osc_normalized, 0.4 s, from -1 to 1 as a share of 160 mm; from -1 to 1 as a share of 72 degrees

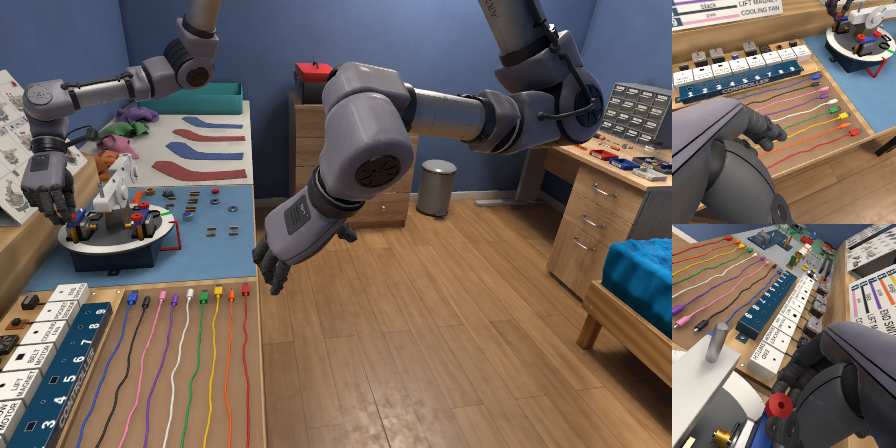R 382 -370 140, -9 8 -99, 51 86 2, 16, tips 14 32 124, 22 64 125, 5 61 124, -11 40 63, -27 38 57. L 180 210 269, -53 -26 -81, -77 55 32, 96, tips 15 12 123, 26 -105 124, 5 -106 125, -16 -106 122, -40 -102 103. Base. Camera 493 598 568, -60 -65 -46, -75 66 5

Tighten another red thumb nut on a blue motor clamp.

[0.004, 0.005, -0.001, -0.063, 0.029, -0.647, 0.98, 0.003, -0.003, 0.009, -0.001, 0.006, 0.006, 0.000, 0.010, 0.005, 0.000, 0.000, -0.017, -0.001, 0.000, -0.019, 0.000, 0.000, 0.000, 0.000, 0.000, 0.000, -1.00, 0.000, 0.000, 0.000, 0.000, 0.000, 0.000, 0.000, 0.000, 0.000, 0.000, 0.000, 0.000, 0.000, 0.000, 0.000, 0.000, 0.000, 0.000]
